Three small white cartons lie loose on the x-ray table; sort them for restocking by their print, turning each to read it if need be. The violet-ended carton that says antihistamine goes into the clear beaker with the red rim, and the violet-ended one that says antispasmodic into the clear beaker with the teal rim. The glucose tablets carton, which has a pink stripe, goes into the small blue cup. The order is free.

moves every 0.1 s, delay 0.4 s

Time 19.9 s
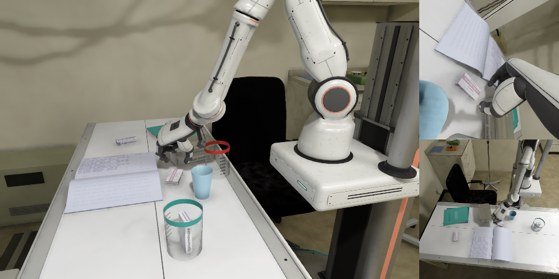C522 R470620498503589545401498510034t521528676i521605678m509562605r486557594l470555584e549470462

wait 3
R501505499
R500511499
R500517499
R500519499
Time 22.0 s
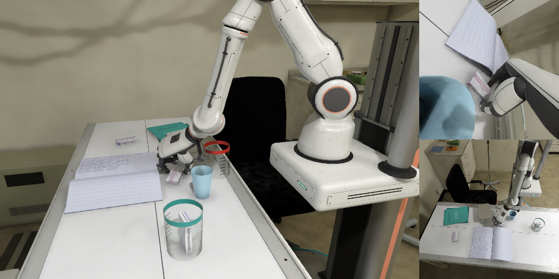C522 R470631497504589545401499510028t521532676i521601678m509562605r486557594l470555584e539476463

Rm500500499r500500499l500500499
R501498500m500500498r500500498
R501493500t500502500i500498500l500500498
R500485500
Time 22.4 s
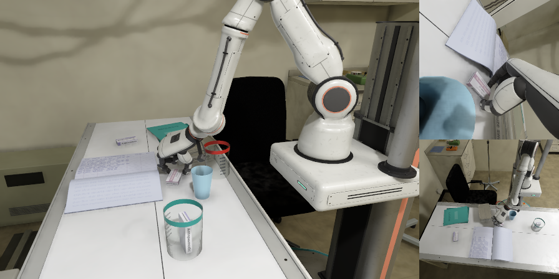C522 R470631497503589545401498510025t521533677i522598678m509562605r486557594l470555584e539476463

R500476500m500500499
R501468500r500500499
R501460497499503502500i500498499
R501458494497507503500
R502465490495511505500
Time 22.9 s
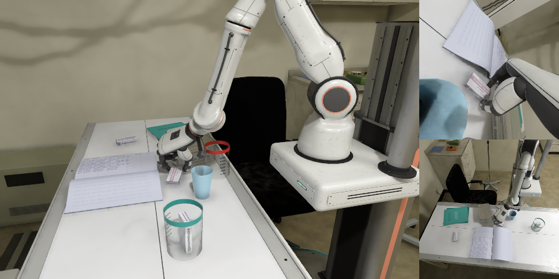C522 R470625497503589545401498510025t521533677i522597679m509562603r486557592l470555583e544472462

R503474487494514506500
R505483487493515506500
R505487488493515507500
R506488490493515507500
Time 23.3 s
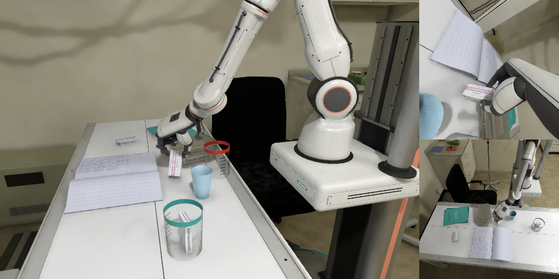C522 R470609494502591541402493520025t521533677i522597678m509562603r486557591l470555582e560465458

R507487491493516506500
R508486491493516505500
R508486492493515506500
R508484492493515506500
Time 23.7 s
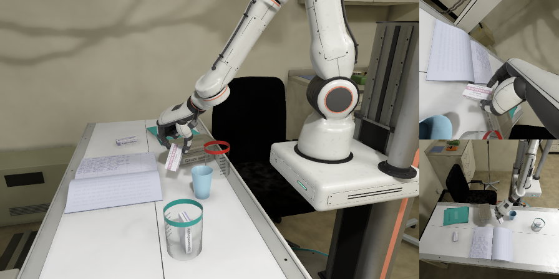C522 R472602488500595531410486542025t521533677i522597678m509562603r486557591l470555582e567463456

R509484493493516506500
R508483492493516506500
R509483491493515506500
R509483490494515506500
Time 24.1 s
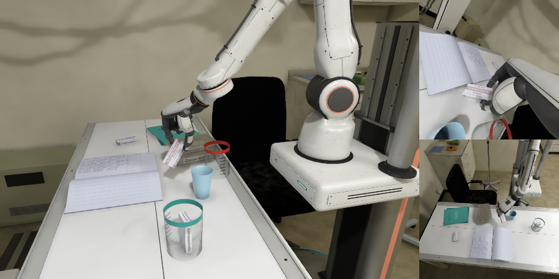C522 R475596484497598521424484563025t521533677i522597678m509562603r486557591l470555582e575461455

R509484490495516506500
R510484489495516506500
R511485489495516507500
R512487489495516507500
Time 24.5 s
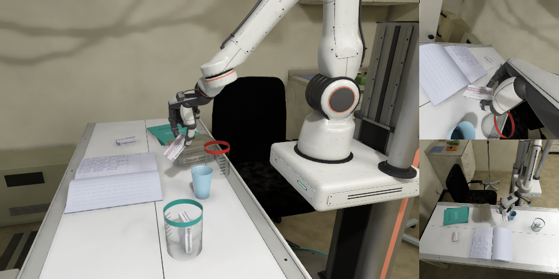C522 R479589479490599512443484581025t521533677i522597678m509562603r486557591l470555582e583460454

R513488489496516507500
R513490488496516506500
R514492487496516506500
R514495487496516506500
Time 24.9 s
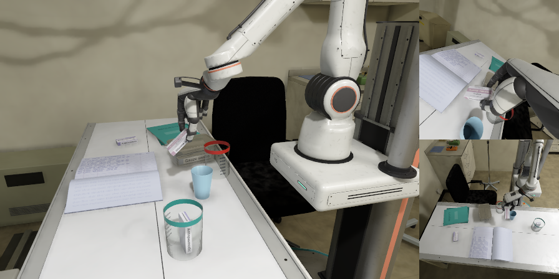C522 R483582474481598508466486593025t521533677i522597678m509562603r486557591l470555582e590460455

R515497487495516506500
R514500487495516506500
R514503487495516506500
R511506489496515504500
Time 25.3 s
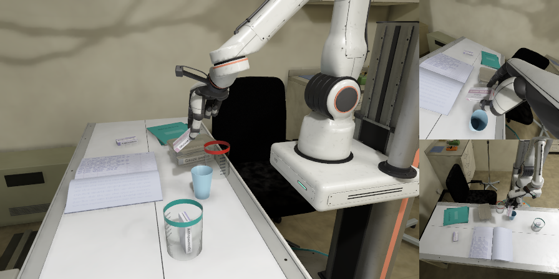C522 R489579468473596508492489599025t521533677i522597678m509562603r486557591l470555582e593460456

R509508491496513504500
R505507494497510503500
R504506496498507502500
R502504498499504501500
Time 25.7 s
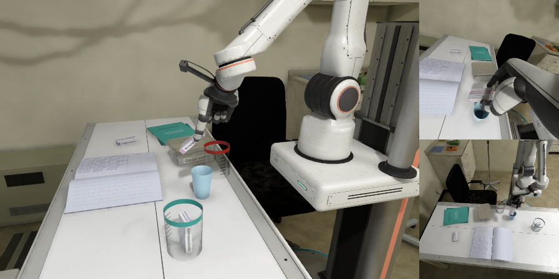C522 R495580463466594509516496599025t521533677i522597678m509562603r486557591l470555582e591460456

hold
hold
R500499501499500499500
hold
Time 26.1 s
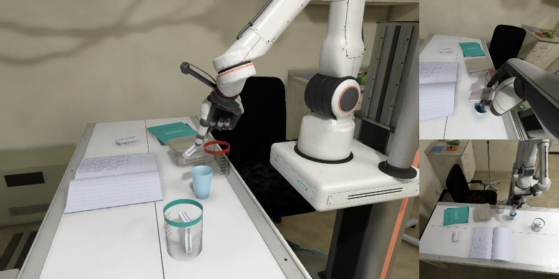C522 R496583461463592511528499596025t521533677i522597678m509562603r486557591l470555582e587460454

hold
R500500500
hold
hold
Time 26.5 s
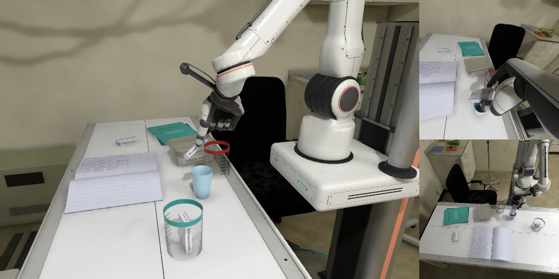C522 R496583461464593510528500596025t521533677i522597678m509562603r486557591l470555582e588460454

R499500501
hold
hold
hold
R500500501500500499500
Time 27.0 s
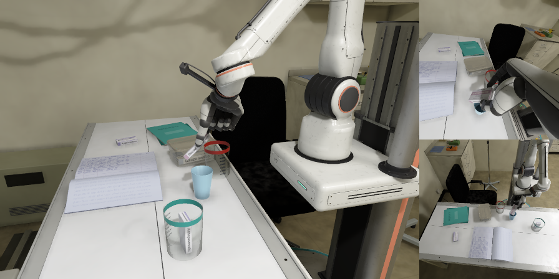C522 R496583461464593510528500596025t521533677i522597678m509562603r486557591l470555582e587460454

R499500501499500497500
R498501501498500494500
R497501501498500492500
R497502502498500491500
R497502502497500490500
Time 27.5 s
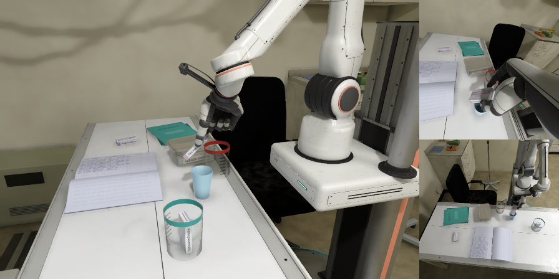C522 R496583461465593510528500596025t521533677i522597678m509562603r486557591l470555582e587460454

R496503502496500488500
R495504502496500486500
R495505503496500484500
R495505503495500483500
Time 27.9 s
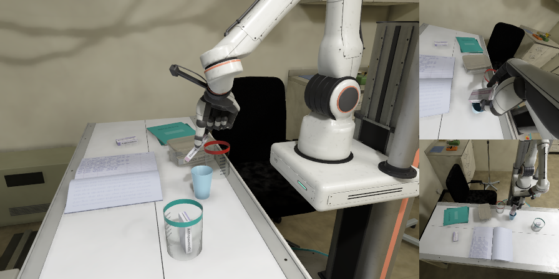C522 R495584461477597507528500596025t521533677i522597678m509562603r486557591l470555582e582460452

R495505502495500483500
R495505502495500483500
R496505502495500483500
R496507502496500485500
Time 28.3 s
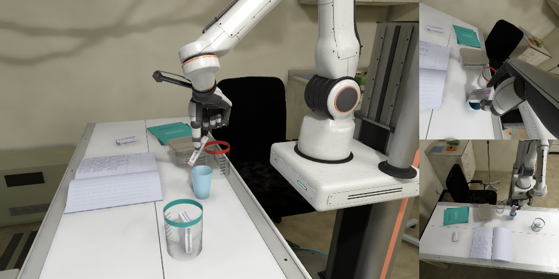C522 R495586462499600501528500596025t521533677i522597678m509562603r486557591l470555582e570462450

R498515501497499489500
R500523501498499494500
R501527501499500498500
R500527501
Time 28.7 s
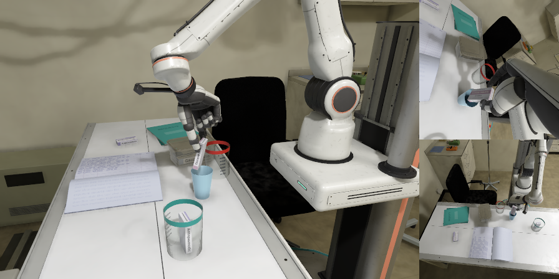C522 R494588462525597493528500596025t521533677i522597678m509562603r486557591l470555582e555467449

R500523500
R501518500
R501513500
R501508501
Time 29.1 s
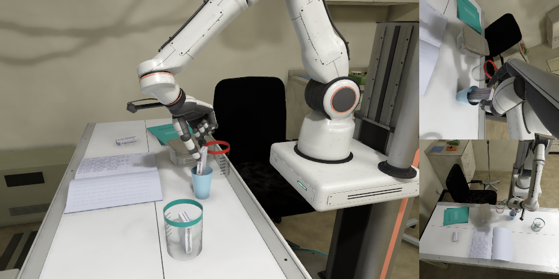C522 R494598462533594491528500596025t521533677i522597678m509562603r486557591l470555582e546471448

R501503501
R501500501500500500500
hold
hold
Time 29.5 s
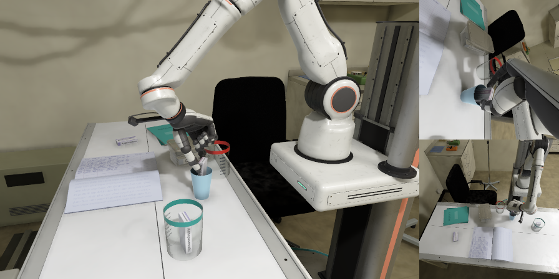C522 R494606462533594491528500596025t521533677i522597678m509562603r486557591l470555582e542474447

hold
R501499500
hold
hold
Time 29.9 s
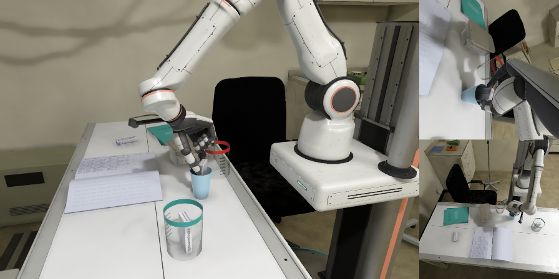C522 R494607462533594491528500596025t521533677i522597678m509562603r486557591l470555582e542474447

hold
R501498501t500501500i500499500
R501497501t500501500i500499500
R501496500t500499500i500501500
R501494500t500498500i500502500
R500486501t500497500i500503500
R498479504499499501500t500497500i500504500
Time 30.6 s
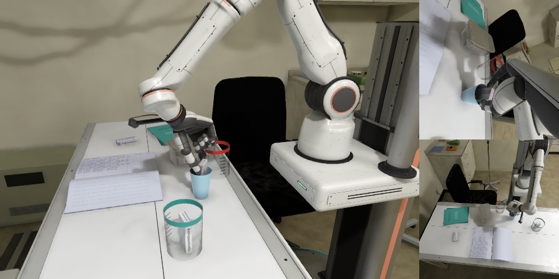C522 R494606462533594491528500596025t521533677i522597678m509562603r486557591l470555582e543473447

R491476515497497503500t500496500i499505500m500500501r500500501l500500501
R482478527496495505500i499504500m500500502r500500502l500500502
R474485538495494506500i500503500
R471493543494493507500l501500501
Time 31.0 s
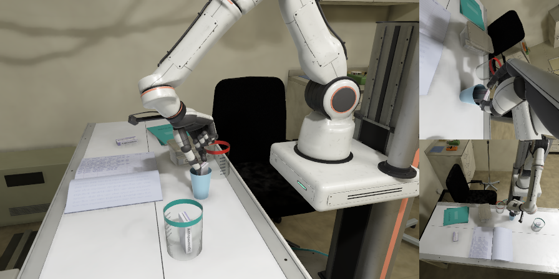C522 R494602462533594491527500596029t521531677i522600678m509562603r486557591l470555582e546471448

R469497547494492508500i500501500m500500501r500500501
R469499546495492509500
R469501546495493509500
R470502546496493509500
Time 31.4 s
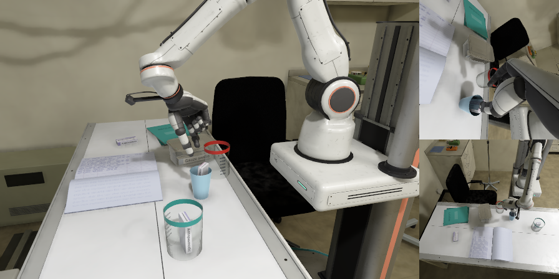C522 R485594475527595486520509598034t521528677i521605678m509562604r486557593l469555584e550469454

R470503546496493509500
R470504545497493509500
R470504545497494510500
R470505546498494510500
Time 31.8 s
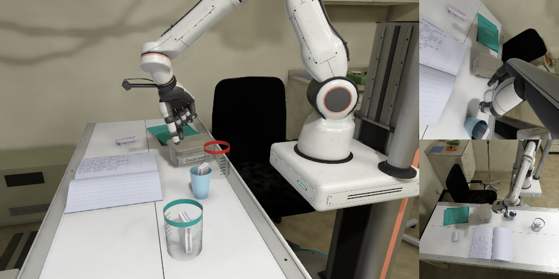C522 R471594494518596480507519598035t521527677i521605678m509562605r486557594l470555584e548470462

R471506546498494510500
R471507546499493511500
R471507547499493512500
R472507545500494512500
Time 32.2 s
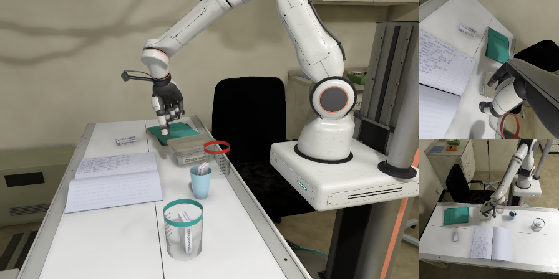C522 R457596514509596475494526597035t521527677i521605678m509562605r486557594l470555584e543475471

R472509546501494512500
R472510545501494512500
R473510544502495513500
R472511545503495513500
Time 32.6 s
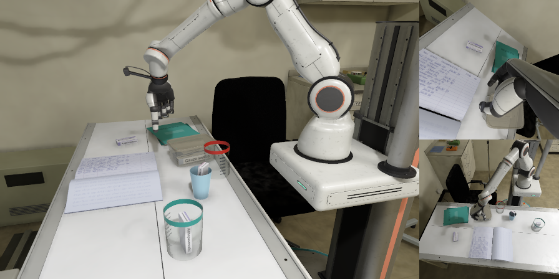C522 R444599534498596472480527594035t521527677i521605678m509562605r486557594l470555584e538481481

R471512543503495514500
R470514542503495514500
R471515540504496514500
R472516537504496514500
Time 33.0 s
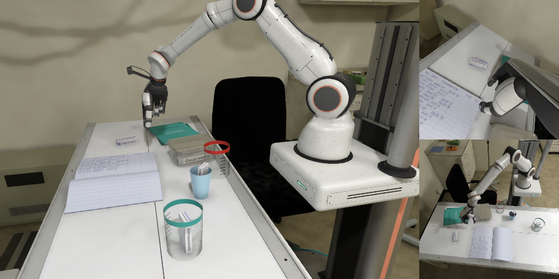C522 R431604554486595473468522592035t521527677i521605678m509562605r486557594l470555584e532491493

R473518530504497513500
R474520525504498512500
R477519513503499509500
R482516504502500506500
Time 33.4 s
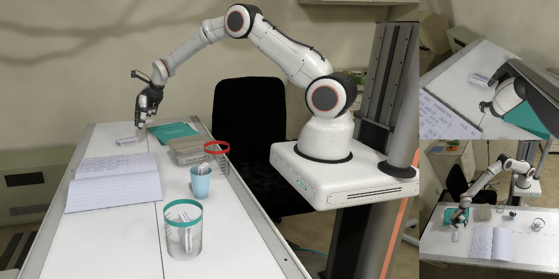C522 R418610572472592474457512589035t521527677i521605678m509562605r486557594l470555584e528506504

R489510498
R496505497
R499501497
R500501498500500501500
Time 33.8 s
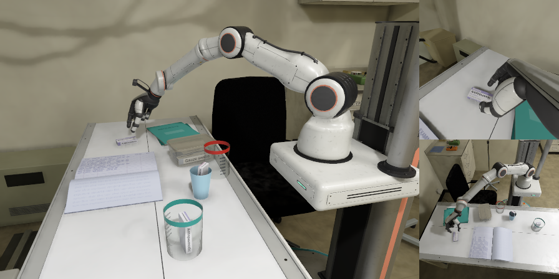C522 R407617581461589477452502588035t521527677i521605678m509562605r486557594l470555584e524521509

hold
R501499499
hold
hold
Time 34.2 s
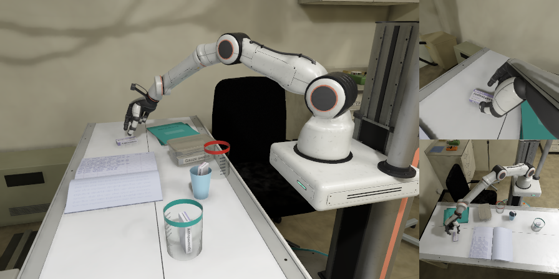C522 R404620581459588477452501588035t521527677i521605678m509562605r486557594l470555584e523522509

R501498499
R501498498
hold
hold
hold
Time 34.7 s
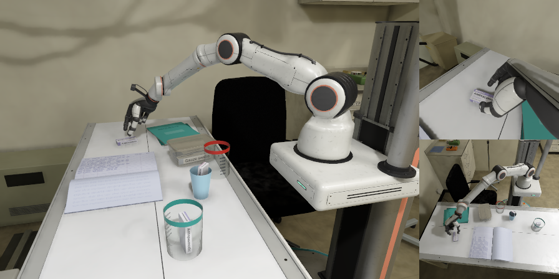C522 R404620581459588477452500588035t521527677i521605678m509562605r486557594l470555584e523522508

R496500496
R491502493
R487506490501501500500
R485509489
R486514490
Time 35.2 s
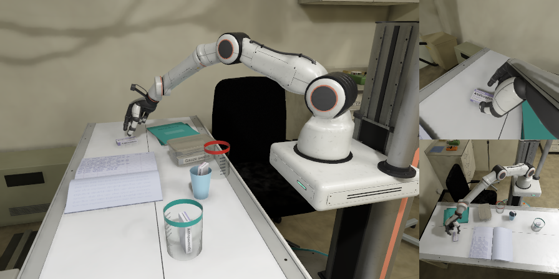C522 R404620580459588477452500588035t521527677i521605678m509562605r486557594l470555584e523522508

R490516492
R494515495
R497511497500501501500
R500507499
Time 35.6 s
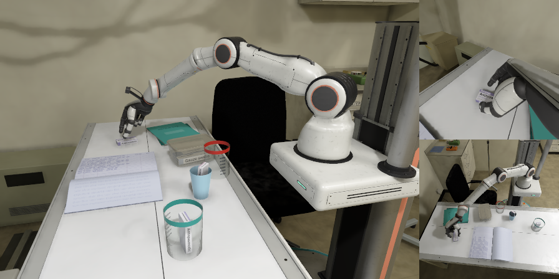C522 R398623576459589478453500588035t521527677i521605678m509562605r486557594l470555584e519528506

R501504499
hold
hold
hold
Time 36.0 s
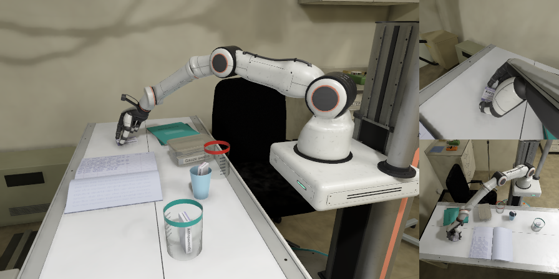C522 R395630575459588478453500589035t521527677i521605678m509562605r486557594l470555584e518533506

R501498500t500504500i500497500
R501497500t500506500i500495500
Rt500506500i500495500
Rt500505500i500495500
Rt500505500i500495500
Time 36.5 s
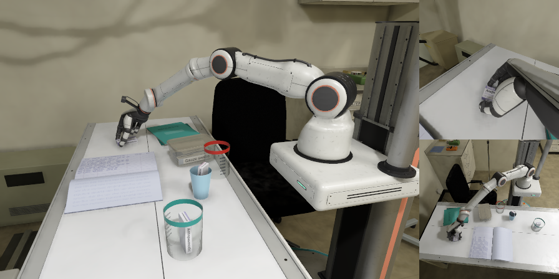C522 R395631575458588478454500589034t521528677i521605678m509562605r486557594l470555584e518534506

Rt500504500i500495500
Rt500501500i500499500
Rm500500499r500500499l500500499
R501497499m500500498r500500498
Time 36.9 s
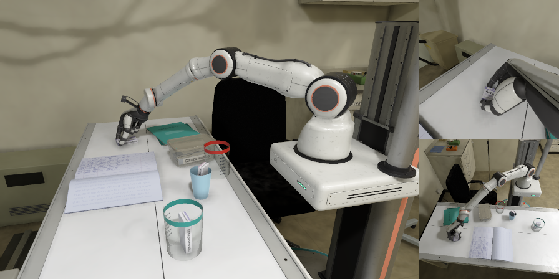C522 R395631575458588478454500589024t521535677i522599678m509562605r486557594l470555584e518533506

R501492499
R501484499l500500499
R501473499
R502464499
R506455496499502498500
R512451491498505497500m500500499
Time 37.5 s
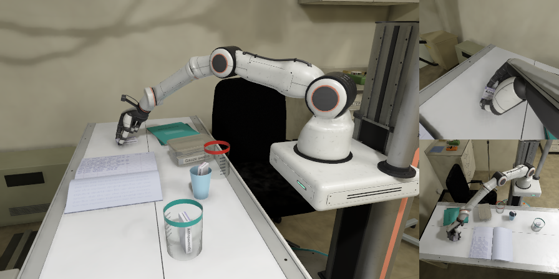C522 R395628575458588478454500589024t521535677i522599678m509562603r486557592l470555583e518531506

R520454485497507496500
R528463480496509494500
R533468477496511493500
R536471474497512493500
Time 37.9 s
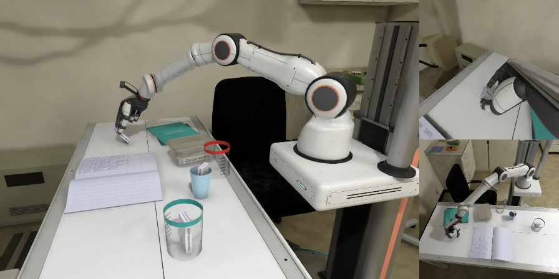C522 R397610573458588479457502590024t521535677i522599678m509562603r486557592l469555583e521517503

R539473472497512494500
R540474471497513494500
R541475471498513494500
R543476469498513494500
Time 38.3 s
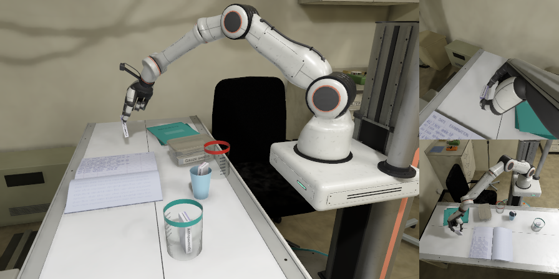C522 R411596564462590481473509596024t521535677i522599678m509562603r486557592l469555583e529496494

R543479469498513494500
R544480468498513494500
R543482468499513495500
R544483467500513496500
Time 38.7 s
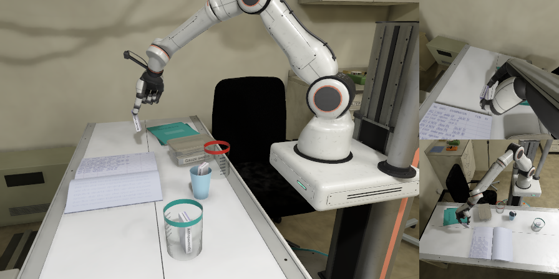C522 R428585552463592486493513599024t521535677i522599678m509562603r486557592l469555583e540480482

R545484466501514497500
R545486467501514497500
R545488467501513497500
R546490467501513497500
